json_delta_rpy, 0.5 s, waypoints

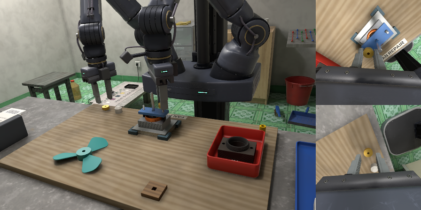R 385 -241 66, 0 0 -100, -94 33 0, 37. L 457 31 106, 0 0 -100, -79 -62 0, 25. Base. Camera 1042 336 386, -80 -44 -40, -44 89 -9

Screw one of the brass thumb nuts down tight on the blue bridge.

{"right": {"position": {"x": 0.1, "y": 0.0, "z": -0.1}}, "left": {"position": {"x": -0.1, "y": 0.0, "z": -8.4}, "rotation": {"roll": -0.4, "pitch": 0.0, "yaw": -12.5}, "grip": 0.12}, "base": {"forward": -0.1, "left": -0.1, "turn_left": 0.0}}
